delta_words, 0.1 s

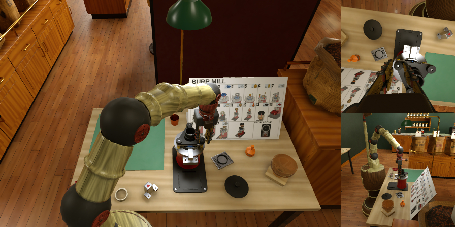R 136 847 605, 1 100 -1, -99 1 -17, 32. Base. Camera 1084, -1 75 67, 100 1 0

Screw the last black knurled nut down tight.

R down 1 ccw 26 B500500500
